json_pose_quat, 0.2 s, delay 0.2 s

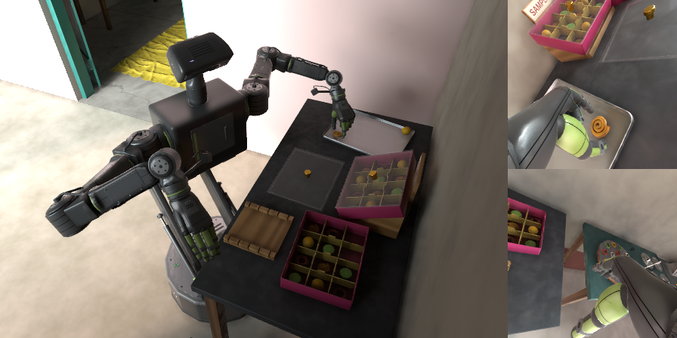R 422 -249 239, 0 0 -100, 100 0 0, 96, tips 15 -12 123, 21 106 124, 4 106 125, -13 107 122, -28 104 102. L 166 570 26, 1 -1 -100, -97 25 -1, 33, tips 15 -14 125, 15 -80 126, 6 -44 74, -9 -40 66, -22 -39 59. Base. Camera 985 -504 1053, -58 44 -69, 61 79 -2
{"right": {"position": [0.422, -0.249, 0.239], "rotation": [0.001, -0.707, -0.707, 0.000], "gripper": 0.096, "thumb": [0.015, -0.012, 0.123], "index": [0.021, 0.106, 0.124], "middle": [0.004, 0.106, 0.125], "ring": [-0.013, 0.107, 0.122], "little": [-0.028, 0.104, 0.102]}, "left": {"position": [0.166, 0.570, 0.026], "rotation": [0.002, -0.611, 0.792, -0.006], "gripper": 0.033, "thumb": [0.015, -0.014, 0.125], "index": [0.015, -0.080, 0.126], "middle": [0.006, -0.044, 0.074], "ring": [-0.009, -0.040, 0.066], "little": [-0.022, -0.039, 0.059]}, "base": [0.000, 0.000, 0.000]}

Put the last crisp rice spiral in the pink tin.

{"right": {"position": [0.422, -0.250, 0.238]}, "left": {"position": [0.167, 0.569, 0.017], "gripper": 0.032, "thumb": [0.015, -0.014, 0.124], "index": [0.015, -0.081, 0.126], "middle": [0.006, -0.043, 0.074], "little": [-0.021, -0.039, 0.059]}}
